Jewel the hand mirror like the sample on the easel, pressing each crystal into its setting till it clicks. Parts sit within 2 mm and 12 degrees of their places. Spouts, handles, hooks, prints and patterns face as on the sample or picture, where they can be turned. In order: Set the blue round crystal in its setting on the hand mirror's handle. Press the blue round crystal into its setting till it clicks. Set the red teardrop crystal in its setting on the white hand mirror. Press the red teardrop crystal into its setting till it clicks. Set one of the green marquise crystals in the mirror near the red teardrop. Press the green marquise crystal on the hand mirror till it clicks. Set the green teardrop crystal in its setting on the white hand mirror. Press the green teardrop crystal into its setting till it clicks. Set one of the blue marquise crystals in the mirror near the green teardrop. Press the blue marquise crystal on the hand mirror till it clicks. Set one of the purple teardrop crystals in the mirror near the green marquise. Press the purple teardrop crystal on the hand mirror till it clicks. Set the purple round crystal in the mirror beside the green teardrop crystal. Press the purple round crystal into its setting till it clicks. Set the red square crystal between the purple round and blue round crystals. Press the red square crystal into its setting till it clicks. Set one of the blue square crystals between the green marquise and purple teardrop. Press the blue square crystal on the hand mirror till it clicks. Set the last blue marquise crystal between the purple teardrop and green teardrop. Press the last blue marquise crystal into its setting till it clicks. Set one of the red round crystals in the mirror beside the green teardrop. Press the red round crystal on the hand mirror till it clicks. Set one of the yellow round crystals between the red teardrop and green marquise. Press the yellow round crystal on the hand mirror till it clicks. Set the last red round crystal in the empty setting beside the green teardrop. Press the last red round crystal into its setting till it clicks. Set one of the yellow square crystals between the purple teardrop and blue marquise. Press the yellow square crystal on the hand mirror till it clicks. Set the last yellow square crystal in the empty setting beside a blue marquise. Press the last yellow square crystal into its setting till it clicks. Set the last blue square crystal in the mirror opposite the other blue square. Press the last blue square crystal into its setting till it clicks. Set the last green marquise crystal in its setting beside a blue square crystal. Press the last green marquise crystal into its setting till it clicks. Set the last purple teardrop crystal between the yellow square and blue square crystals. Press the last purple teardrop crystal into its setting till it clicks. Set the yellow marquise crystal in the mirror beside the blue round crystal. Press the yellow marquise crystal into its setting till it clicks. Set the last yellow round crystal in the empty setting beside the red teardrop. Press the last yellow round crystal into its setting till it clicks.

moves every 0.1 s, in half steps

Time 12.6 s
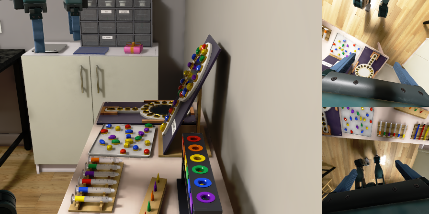C521 R429543469500600500530500405110e415499396 L433549547500600500469500595110e375513590

hold
B504499497
B513496490
B525491480
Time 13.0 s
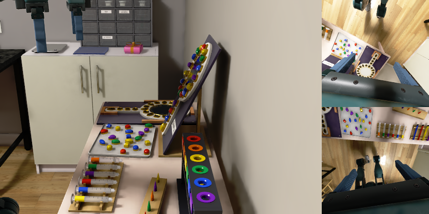C521 R432542467500600500528500404110e416499395 L438549545500600500471500596110e379513589

B538487471
B547484463
B554481458
B557480455
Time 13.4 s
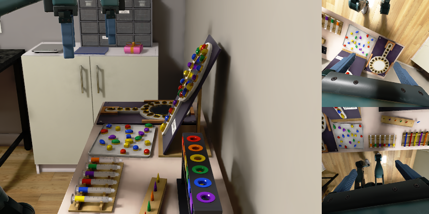C521 R452543454500600500517500401110e427499385 L468549530500600500482500598110e411513582

B558479454
B555480456
B549483461
B542486467
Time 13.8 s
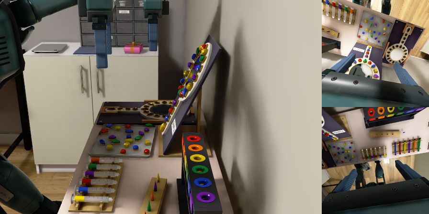C521 R473543436500600500504500400110e439500370 L498549509500600500495500600110e449513568

B533489474
B520493484
B508497494
hold
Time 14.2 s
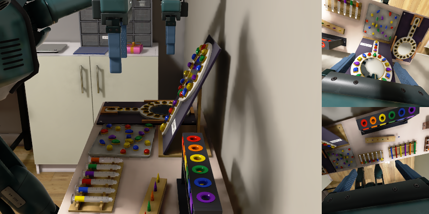C521 R479543429500600500500500400110e444500364 L507549502500600500499500600110e464513560

hold
hold
hold
hold
hold
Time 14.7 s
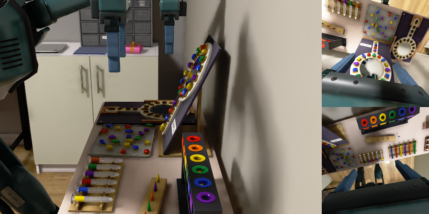C521 R479543430500600500500500400110e444499364 L506549502500600500499500600110e464513561

R488500481 L493516496500498500460
R472500456 L486534491500496500460
R455500432 L477556483500492500460
R444500413 L470574478500490500460
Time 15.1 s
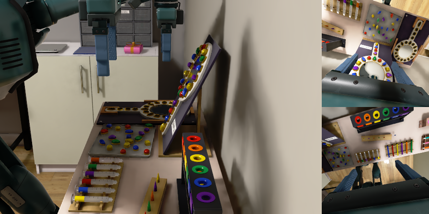C521 R473543421500600500500500400110e437503357 L504556500500600500496500600091e464517562

R441500406e419542435 L462590476500490500460
R441500408e418546442 L459598473500490500460
R450502426e433544458 L457604473500488500460
R466502448e454532474 L457602471498488500460
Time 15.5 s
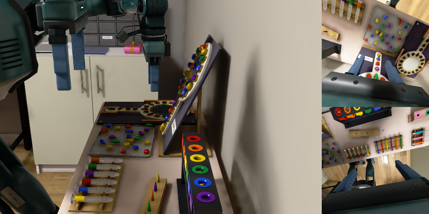C521 R461543402500600500500500400110e420513344 L495577495501600501487499599055e466525563

R483500472 L457604473498490502467
R496498491 L459600473500490502500
L462594474500492500500
R500500500 L469576480498492500500
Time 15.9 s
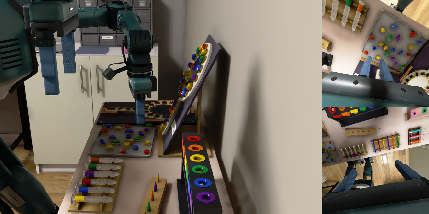C521 R459543398500600500500500400110e417515342 L486600489500600500480500598022e467536560

L478554485
L487532491500496500500
L495514495
L498504500
